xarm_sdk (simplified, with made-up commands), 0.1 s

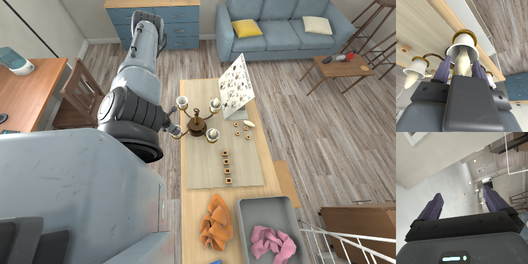R 580 -395 1560, 98 -6 18, 19 24 -95, 94. L 62 500 995, 28 18 -94, -60 80 -2, 52. Base. Head 85 63. Camera 166 62 1803, 4 44 -89, 100 -9 0
right.set_servo_cartesian([579.5, -395.1, 1560.2, -79.5, 14.3, -90.6])
right.set_gripper_position(850)
left.set_servo_cartesian([61.5, 499.6, 995.2, -178.8, 19.3, -142.8])
left.set_gripper_position(474)
base.move(0.0, 0.0, 0.0)
head.move(85.0, 63.5)

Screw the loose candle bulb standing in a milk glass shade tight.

right.set_servo_cartesian([579.2, -395.6, 1559.9, -79.5, 14.3, -90.5])
left.set_servo_cartesian([62.8, 500.9, 994.8, -179.1, 6.6, -128.3])
base.move(-0.1, -0.1, 0.0)
head.move(84.9, 63.5)
